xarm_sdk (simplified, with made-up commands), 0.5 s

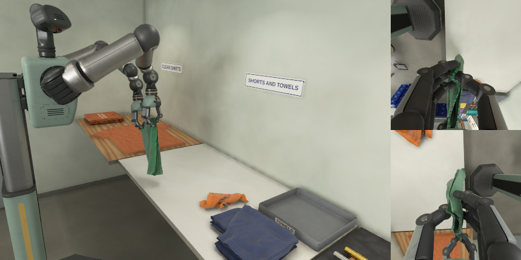R 483 -114 359, 0 -11 -99, -100 0 0, 3, tips 0 -7 142, 23 4 145, 0 14 147, -23 8 145. L 483 41 302, 1 -27 -96, 100 0 1, 3, tips 0 7 143, 23 -5 145, 0 -14 147, -23 -4 144. Base. Camera -41 -1260 722, 54 79 -30, 83 -55 5
right.set_servo_cartesian([482.8, -114.1, 359.3, -179.9, -6.4, -89.7])
right.set_gripper_position(21)
right.move_thumb(0.0, -6.9, 142.2)
right.move_index(23.0, 3.9, 144.6)
right.move_middle(0.0, 13.9, 146.6)
right.move_ring(-23.0, 7.9, 145.0)
left.set_servo_cartesian([483.3, 41.4, 302.5, 179.6, 15.8, 90.1])
left.set_gripper_position(18)
left.move_thumb(0.0, 6.9, 142.7)
left.move_index(23.0, -5.3, 144.6)
left.move_middle(0.0, -13.6, 147.2)
left.move_ring(-23.0, -4.0, 144.2)
base.move(0.0, 0.0, 0.0)

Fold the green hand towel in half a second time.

right.set_servo_cartesian([482.5, -105.4, 387.8, -179.7, -12.0, -89.7])
right.set_gripper_position(0)
right.move_thumb(0.0, 0.2, 139.1)
right.move_index(23.0, 3.1, 144.0)
right.move_middle(0.0, 5.2, 143.6)
right.move_ring(-23.0, 5.4, 143.8)
left.set_servo_cartesian([483.3, 27.9, 287.1, 179.4, 29.8, 90.1])
left.set_gripper_position(0)
left.move_thumb(0.0, -1.0, 138.6)
left.move_index(23.0, -4.1, 144.1)
left.move_middle(0.0, -3.1, 143.3)
left.move_ring(-23.0, -3.4, 143.9)
base.move(-0.1, 0.0, 0.0)
